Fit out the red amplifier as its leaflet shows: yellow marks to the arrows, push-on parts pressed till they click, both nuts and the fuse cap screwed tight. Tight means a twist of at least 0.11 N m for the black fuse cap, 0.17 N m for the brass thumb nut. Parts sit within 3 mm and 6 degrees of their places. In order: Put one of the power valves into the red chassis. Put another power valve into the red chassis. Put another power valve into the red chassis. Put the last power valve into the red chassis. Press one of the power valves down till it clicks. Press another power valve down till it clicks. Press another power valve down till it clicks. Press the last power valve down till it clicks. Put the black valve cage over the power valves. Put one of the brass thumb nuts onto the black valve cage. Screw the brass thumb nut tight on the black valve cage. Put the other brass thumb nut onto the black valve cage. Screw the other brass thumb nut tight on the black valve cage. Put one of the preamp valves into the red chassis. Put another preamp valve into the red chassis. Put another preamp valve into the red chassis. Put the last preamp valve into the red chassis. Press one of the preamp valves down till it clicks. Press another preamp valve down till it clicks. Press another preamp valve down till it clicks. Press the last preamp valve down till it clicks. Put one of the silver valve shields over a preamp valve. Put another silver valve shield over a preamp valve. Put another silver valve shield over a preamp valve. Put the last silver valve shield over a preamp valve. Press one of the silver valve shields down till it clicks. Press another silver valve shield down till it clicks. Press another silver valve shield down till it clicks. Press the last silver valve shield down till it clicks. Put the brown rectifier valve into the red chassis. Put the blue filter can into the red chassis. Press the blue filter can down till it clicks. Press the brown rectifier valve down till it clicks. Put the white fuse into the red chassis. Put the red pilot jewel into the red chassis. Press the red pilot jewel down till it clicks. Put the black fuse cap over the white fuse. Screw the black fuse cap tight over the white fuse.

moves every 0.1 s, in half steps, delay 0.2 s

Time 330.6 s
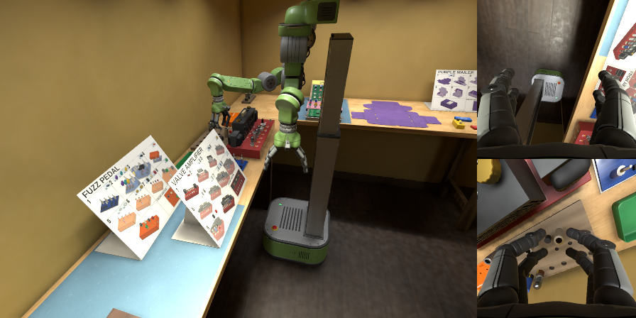C531 R467642589504600502429504429031t519477647i518523647m482523646r482477647e536589617 L537627450500600500402500518126t518574647i518426647m482426647r482574647e552587522

R502516499
hold
R503500501499500503500
R504500502
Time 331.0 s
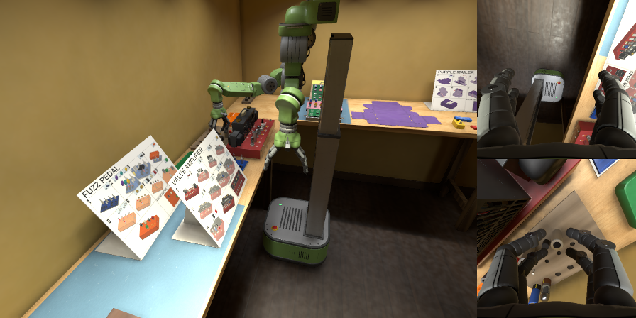C531 R464651590501600500417501444031t519477647i518523647m482523646r482477647e536593618 L537627450500600500402500518126t518574647i518426647m482426647r482574647e552587522

hold
hold
hold
hold
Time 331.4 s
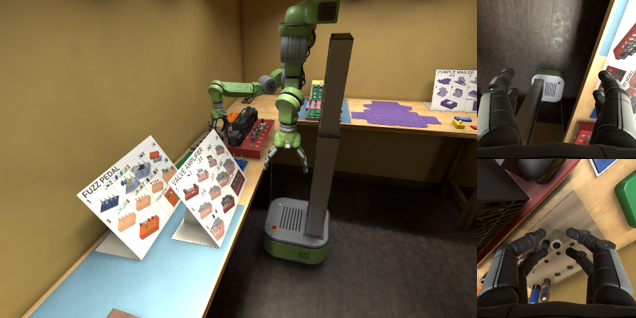C531 R464652590500600500417500444031t519477647i518523647m482523646r482477647e536593618 L537627450500600500402500518126t518574647i518426647m482426647r482574647e552587522

hold
R504498500
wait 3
R503510501
R503522501
R504530500
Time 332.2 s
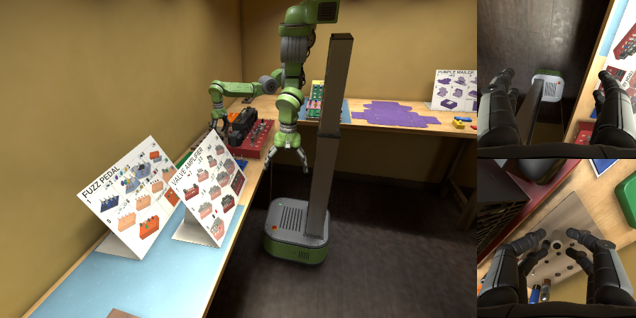C531 R464652590500600500417500444031t519477647i518523647m482523646r482477647e536593618 L537627450500600500402500518126t518574647i518426647m482426647r482574647e552587522

R503526501500500500500
R503516501
hold
hold
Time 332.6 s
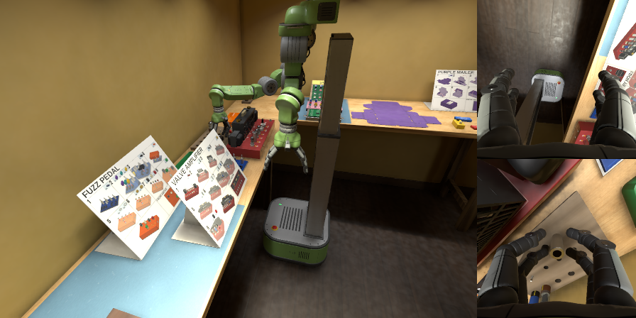C531 R464657589500600500417500444031t519477647i518523647m482523646r482477647e536595618 L537627450500600500402500518126t518574647i518426647m482426647r482574647e552587522

hold
Rt500505500i500494500m500496500r500505500
hold
Rt500505500m500496500r500505500
Rt500505500i500494500m500496500r500505500
Rt500505500i500494500m500501500r500501500
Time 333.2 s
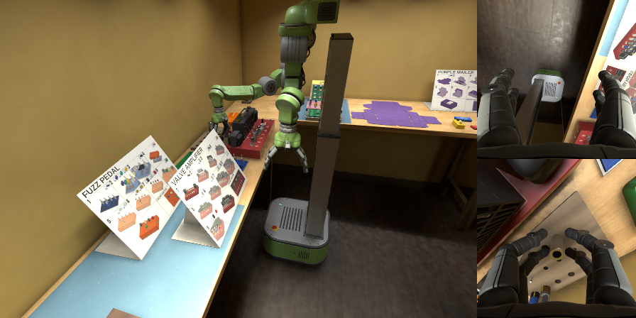C531 R464658589500600500417500444024t519480647i518520647m482521646r482479647e536595618 L537627450500600500402500518126t518574647i518426647m482426647r482574647e552587522

Rt500505500i500494500m500501500
Rt500505500i500494500
Rt500505500i500494500m500499500
Rt500505500i500494500m500499500
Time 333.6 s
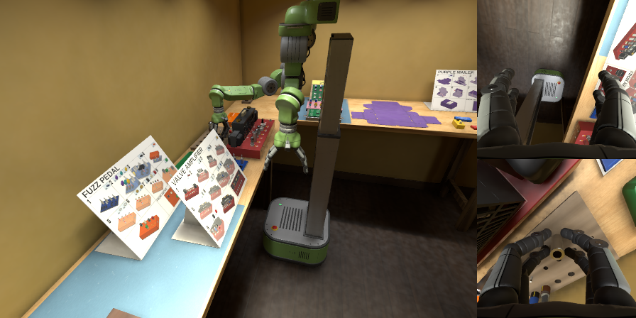C531 R464658589500600500417500444012t519486647i518513647m482521647r482481647e536595618 L537627450500600500402500518126t518574647i518426647m482426647r482574647e552587522

Rt500505500i500494500
Rt500505500
Rt500502499i500496498m500495499r500505499
Rt500505497i500491495m500490497r500510497
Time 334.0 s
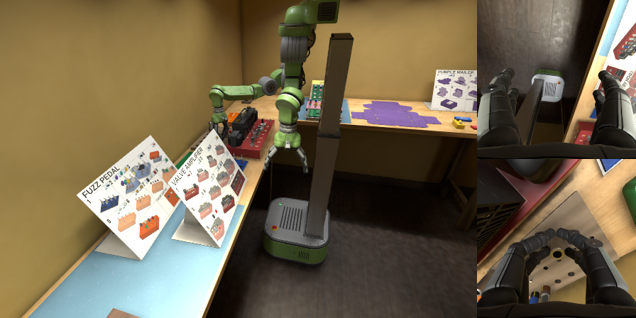C531 R464658589500600500417500444000t519492647i518507647m482521647r482481647e536595618 L537627450500600500402500518126t518574647i518426647m482426647r482574647e552587522

Rt500502498i500495497m500494498r500506498
hold
hold
hold
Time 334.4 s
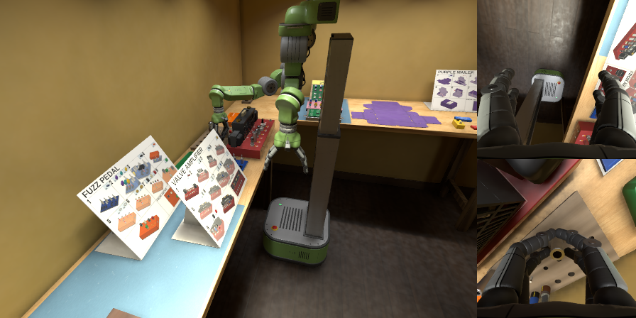C531 R464658589500600500417500444000t519493646i518505646m482520647r482482647e536595618 L537627450500600500402500518126t518574647i518426647m482426647r482574647e552587522

hold
hold
hold
hold
hold
hold
hold
hold
hold
hold
hold
Rt500502499i500497498
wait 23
R503490501
R503474498502500499500
R506450487502496496500
R510424472503490493500
R519408459503486493500
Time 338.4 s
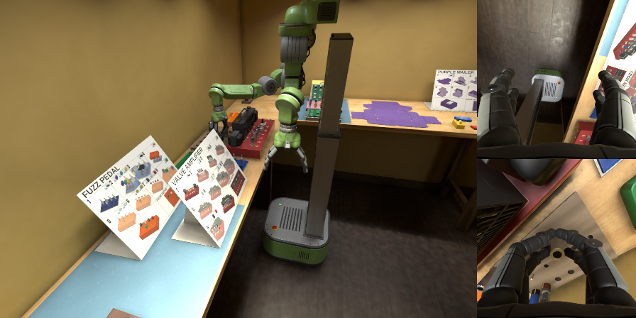C531 R465654589501600500417501444000t519493646i518506646m482520646r482482647e536594617 L537627450500600500402500518126t518574647i518426647m482426647r482574647e552587522

R531402452505486492500
R551408446505490497500
R574420445505496504500i500496499
R594442447503502508500
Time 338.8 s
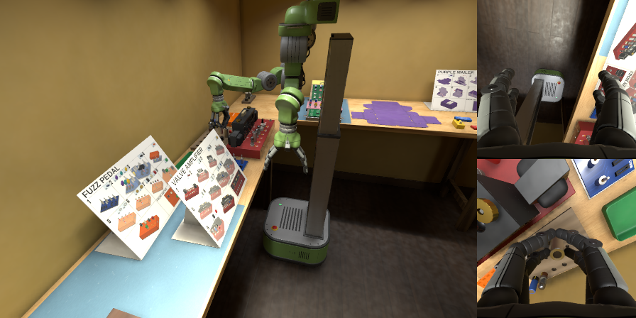C531 R469636580505600503422506437000t519493646i518506646m482520646r482482647e534586613 L537627450500600500402500518126t518574647i518426647m482426647r482574647e552587522

R609462447500506507500
R613484446497508502500i500496498
R615498445494510499500
R607510448494510499500
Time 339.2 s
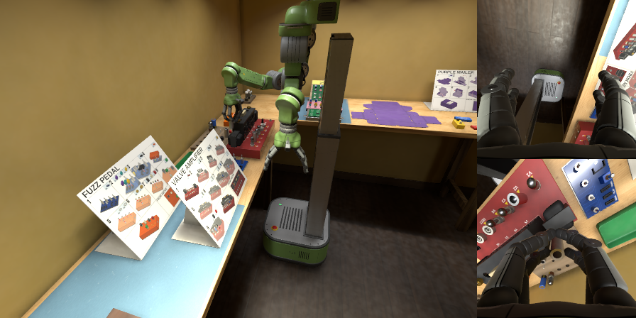C531 R485625570499600504422502438000t519493646i518506646m482520646r482482647e546585609 L537627450500600500402500518126t518574647i518426647m482426647r482574647e552587522

R595518456496508498500
R570524469498506497500
R545526481498504497500
R523522492
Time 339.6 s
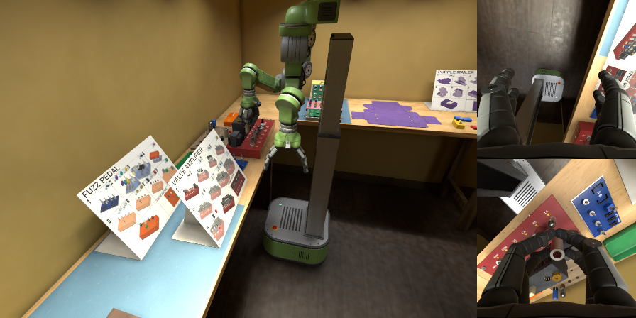C531 R509627558499600501417500444000t519492646i518505646m482520646r482482647e559590610 L537627450500600500402500519126t518574647i518426647m482426647r482574647e552587522

R509512499
R503506501
hold
hold
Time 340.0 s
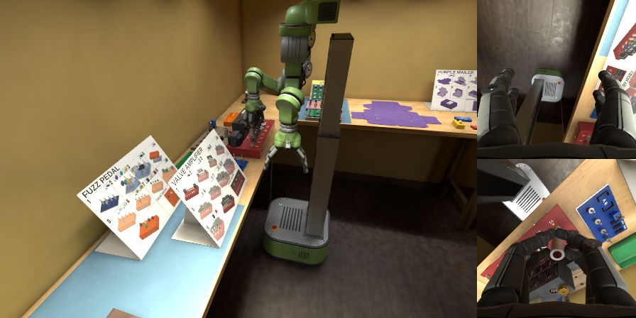C531 R513631556500600500417500445000t519492646i518505646m482520646r482482647e562594610 L537627450500600500402500518126t518574647i518426647m482426647r482574647e552587522

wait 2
R502502503
R502506503501502502500
R501510502
R501514502e502504499
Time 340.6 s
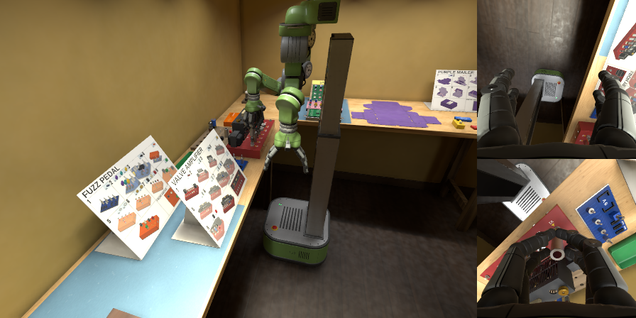C531 R513632556500600500417500445000t519492646i518505646m482520646r482482647e561595610 L537627450500600500402500518126t518574647i518426647m482426647r482574647e552587522

R501522502e502504503
R502530503e505506504
R502536503e506512506
R501536502
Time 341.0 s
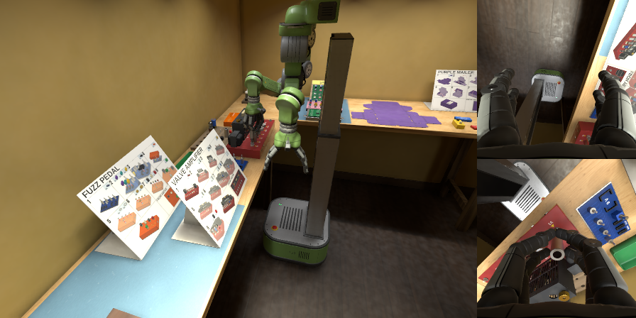C531 R513636556500600501416500445000t519492646i518505646m482520646r482482647e562596610 L537627450500600500402500519126t518574647i518426647m482426647r482574647e552587522

R501532502
R500526500498504501500
R497518499498522501500
R496512498500544500500
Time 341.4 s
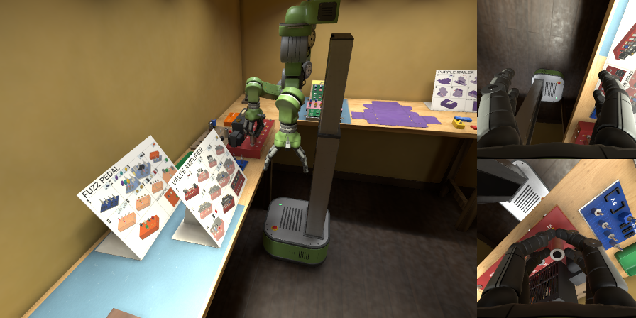C531 R513642556500600501416500445000t519492646i518505646m482520646r482482647e563599611 L537627450500600500402500518126t518574647i518426647m482426647r482574647e552587522

R494508499500554500500
R494506499500550500500
R501504502498512501500
R508504505498468501500
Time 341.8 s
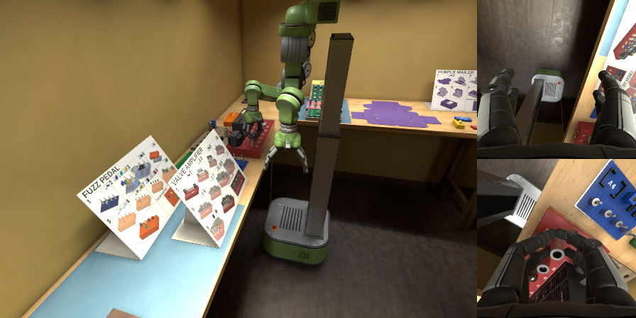C531 R512645555500600501405500469000t519492646i518505646m482520646r482482647e562601611 L537627450500600500402500518126t518574647i518426647m482426647r482574647e552587522

R510504505500446500500
R509502506500446500500
R508500505500464500500
R504500502
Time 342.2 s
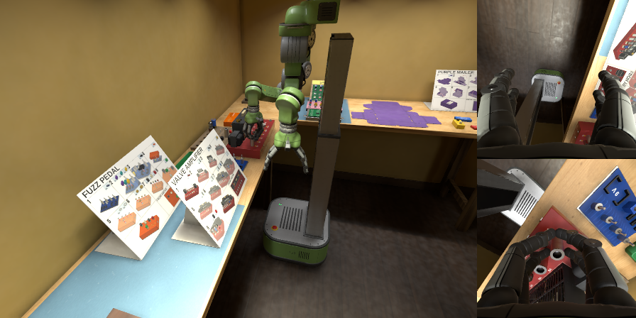C531 R512647556500600500409500459000t519492646i518505646m482520646r482482647e563602611 L537627450500600500402500518126t518574647i518426647m482426647r482574647e552587522

hold
hold
R501500502
hold
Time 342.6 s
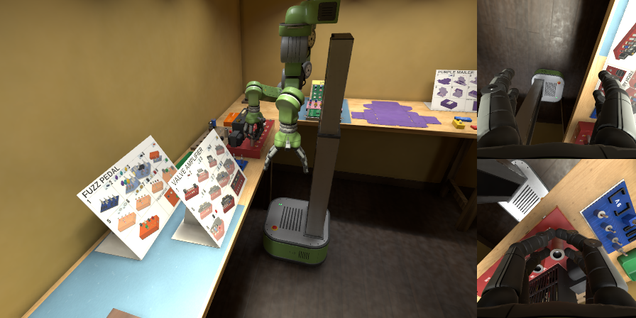C531 R513647556500600500417500445000t519492646i518505646m482520646r482482647e563602612 L537627450500600500402500518126t518574647i518426647m482426647r482574647e552587522

hold
Rt500497500i500502500m500498499r500502499
Rt500489501i500512501m500502500r500497500
Rt500484500i500519500m500504500r500494500
Rt500486500m500505500r500493500
Ri500511500r500495500
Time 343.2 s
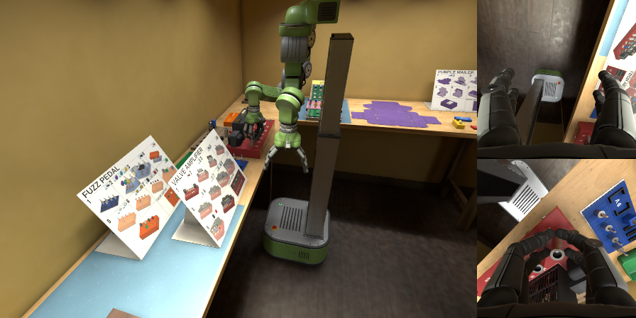C531 R513647556500600500417500445003t519489646i518508646m482521646r482481646e563602612 L537627450500600500402500518126t518574647i518426647m482426647r482574647e552587522

Rm500502500
hold
hold
hold
